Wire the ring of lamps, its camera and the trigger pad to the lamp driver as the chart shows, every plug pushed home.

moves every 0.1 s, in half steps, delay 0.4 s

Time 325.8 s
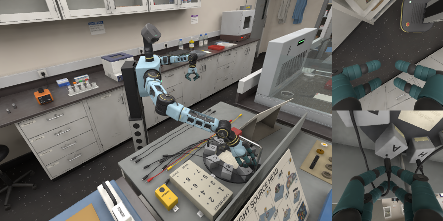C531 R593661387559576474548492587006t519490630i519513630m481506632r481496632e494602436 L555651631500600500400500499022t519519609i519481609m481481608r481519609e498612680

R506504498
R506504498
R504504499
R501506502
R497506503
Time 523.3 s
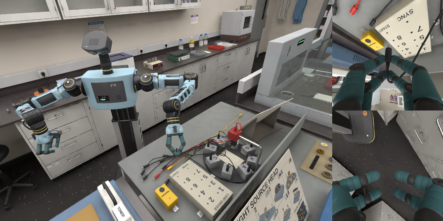C531 R340651412501600500504500400022t518481609i519519609m481519609r481481609e287612466 L506642393506577437600500510006t519512630i519490631m481496632r481505632e533596498

L514498510 B501497497
L509498508
L506498504
L503500503
hold
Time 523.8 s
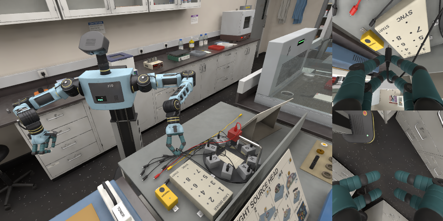C531 R335651412501600500502500400022t518481609i519519609m481519609r481481609e284612467 L506642393506578438599500511006t519512630i519490631m481496632r481505632e530594499

hold
hold
L530498477500492500500
L564500451500484500500
L585504433500480500500
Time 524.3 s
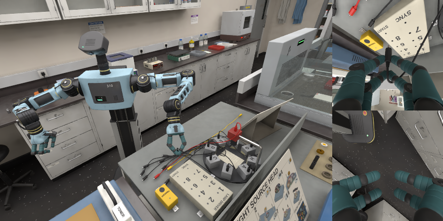C531 R335651412500600500502500400022t518481609i519519609m481519609r481481609e283612467 L507642393506578438599500510006t519512630i519490631m481496632r481505632e530593499

L590510429499478498500
L591514431497478499500
L589518432497476499500
L590522434497476499500
L588526434499478496500
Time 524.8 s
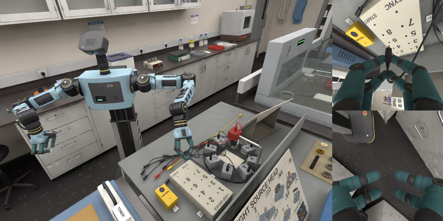C531 R335651412501600500502500400022t518481609i519519609m481519609r481481609e284612467 L518643384512578439598500519006t519512630i519490631m481496632r481505632e530596494

L582538436499478496500
L572548444497480497500
L547538465
hold
hold
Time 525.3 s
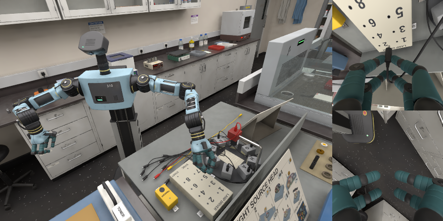C531 R335651412500600500502500400022t518481609i519519609m481519609r481481609e283612467 L539648369522578442593500536006t519512630i519490631m481496632r481505632e526605479

L499496503499498498500
hold
hold
hold
hold
